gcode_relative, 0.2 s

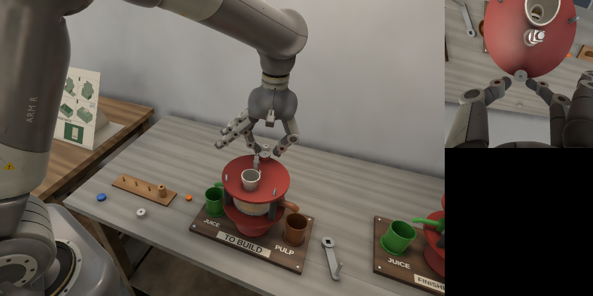R 590 -138 229, -1 1 -100, -42 91 1, 29, tips 0 -28 176, 30 122 159, 0 24 178, -30 123 158. Base. Camera 98 -404 658, 60 51 -61, 63 -77 -3

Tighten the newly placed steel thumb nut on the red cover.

G91 G1 X-9.1 Y-2.2 Z-0.1 A0.6 B0.4 C7.5 S30.7
